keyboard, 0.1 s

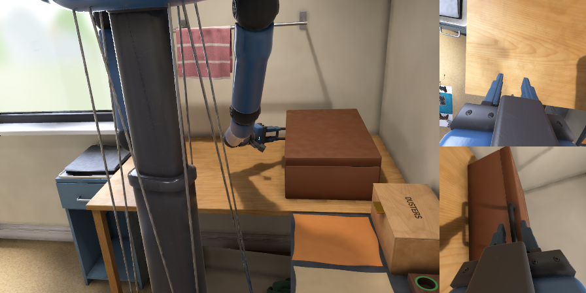R 200 596 1543, 86 15 49, 19 -98 -3, 35. L -352 534 1468, 4 98 20, 99 -1 -17, 41. Base. Camera 1516, -3 38 92, 100 8 0

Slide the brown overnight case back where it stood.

R> a2 s2
